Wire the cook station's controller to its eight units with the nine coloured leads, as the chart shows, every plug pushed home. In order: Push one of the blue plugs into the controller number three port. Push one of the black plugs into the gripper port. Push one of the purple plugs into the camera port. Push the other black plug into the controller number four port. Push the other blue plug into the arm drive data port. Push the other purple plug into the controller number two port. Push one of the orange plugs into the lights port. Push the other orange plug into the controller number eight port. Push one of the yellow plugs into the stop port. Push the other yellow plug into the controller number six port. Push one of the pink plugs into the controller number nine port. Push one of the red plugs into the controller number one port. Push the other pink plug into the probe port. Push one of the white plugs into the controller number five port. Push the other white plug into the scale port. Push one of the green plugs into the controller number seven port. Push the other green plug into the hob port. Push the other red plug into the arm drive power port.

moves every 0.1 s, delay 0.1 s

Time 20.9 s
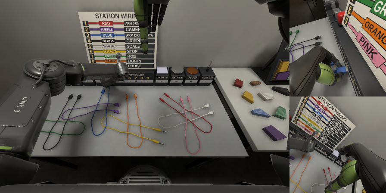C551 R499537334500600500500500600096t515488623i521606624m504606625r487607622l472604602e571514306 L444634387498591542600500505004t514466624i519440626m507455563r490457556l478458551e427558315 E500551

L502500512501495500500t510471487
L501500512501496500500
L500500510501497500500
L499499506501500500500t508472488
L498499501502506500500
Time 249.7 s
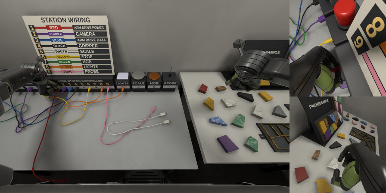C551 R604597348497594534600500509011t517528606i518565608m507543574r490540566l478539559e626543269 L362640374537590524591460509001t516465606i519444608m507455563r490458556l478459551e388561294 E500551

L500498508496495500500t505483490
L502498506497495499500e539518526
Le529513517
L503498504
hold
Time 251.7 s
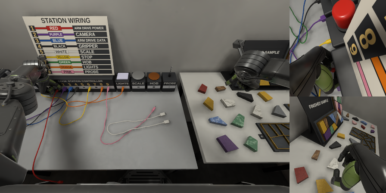C551 R603598349496594534600500509011t517528606i518565608m507543574r490540566l478539559e626543270 L361640376536591521590460518001t513465606i519444608m507455563r490458556l478459551e402568304 E500551

Lt501505500i500495500
Lt503508500i499491499m500501504r500502503l500501503
Lt504508501i499493500m500502507r500502506
Lt503502501m500502508r500502506l501503504
L500496497t502498500m500500506r500500502l501501504
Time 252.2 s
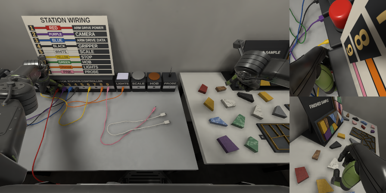C551 R604598348497594533600500509011t517528606i518565608m507543574r490540566l478539559e626543269 L362640376537591521590460518014t516475606i518434608m507457568r490460560l478460554e402568303 E500551

L501491498501500500500t501497500m500499504r500500502l501501504
L504485496i500501500r500500502l500499503
L505482493501501500500l500500502
L504483489503502500500r500500502
L502485483505503501500r500500502
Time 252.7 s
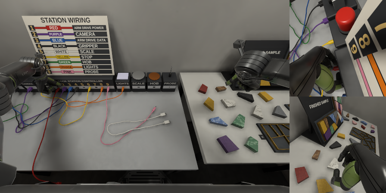C551 R604598348497594534600500509011t517528606i518565608m507543574r490540566l478539559e626543269 L362635375536591522590460517011t517472606i518435608m507456574r490460564l479461559e392560297 E500551

L501486479506504501500
L502487478507505501500
L502489478508505501500
L501491478507505501500
L501494485505503500500
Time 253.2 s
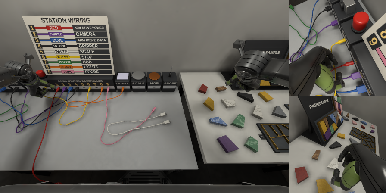C551 R604598348497594534600500509011t517528606i518565608m507543574r490540566l478539559e626543269 L363628364536588531592461504011t517471606i518435608m507456574r490460566l479461559e376551279 E500551

hold
hold
hold
hold
hold
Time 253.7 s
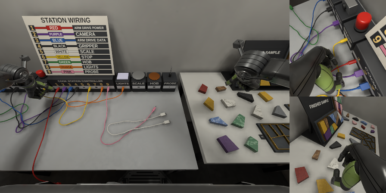C551 R604598348497594533600500509011t517528606i518565608m507543574r490540566l478539559e626543269 L363628362536587533592461501011t517471606i518435608m507456574r490460566l479461559e373551273 E500551

L500498497
L500498497
hold
L500499499
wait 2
B499503500
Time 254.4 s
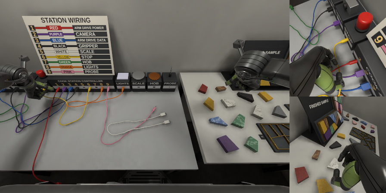C551 R604598348497594534600500509011t517528606i518565608m507543574r490540566l478539559e626543269 L362627362537587533592461502011t517471606i518435608m507456574r490460566l479461559e372551272 E500551

B494513501
B488527501
B483539502
B480546502
B479547502
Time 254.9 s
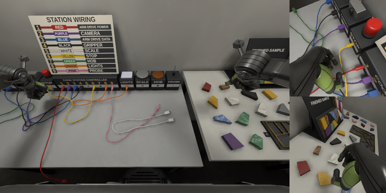C552 R602598348496594533600501509011t517528606i518565608m507543574r490540566l478539559e624543268 L361627361536587533592461502011t517471606i518435608m507456574r490460566l479461559e370550271 E500551

B482541502
B487529502
B494513501
hold
hold
